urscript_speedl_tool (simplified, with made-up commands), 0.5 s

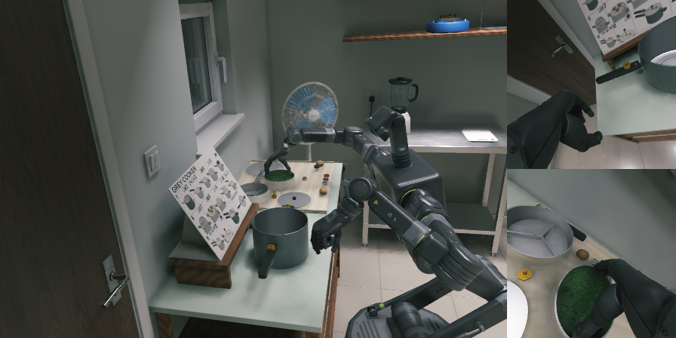R 68 822 1935, 7 100 -3, -93 8 36, 96, tips 15 -16 121, 21 110 122, 4 110 123, -13 111 120, -28 108 99. L 168 708 1050, 0 100 0, 99 0 11, 19, tips 15 -23 125, 15 -70 125, 6 -43 75, -10 -40 66, -22 -39 60. Base. Camera 911, -3 38 92, 100 7 0

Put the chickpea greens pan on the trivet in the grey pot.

right: speedl(in_tool([-0.012, 0.005, 0.005, 0.00, 0.00, 0.00]), a=5)
right: rq_move(0)
right: set_thumb([0.000, 0.000, 0.000])
right: set_index([0.000, 0.000, 0.000])
right: set_middle([0.000, 0.000, 0.000])
right: set_ring([0.000, 0.000, 0.000])
right: set_little([0.000, 0.000, 0.000])
left: speedl(in_tool([0.000, 0.000, 0.000, 0.00, 0.00, 0.00]), a=5)
left: rq_move(205)
left: set_thumb([0.000, 0.000, 0.000])
left: set_index([0.000, 0.000, 0.000])
left: set_middle([0.000, 0.000, 0.000])
left: set_ring([0.000, 0.000, 0.000])
left: set_little([0.000, 0.000, 0.000])
set_base([0.000, 0.000, 0.000])
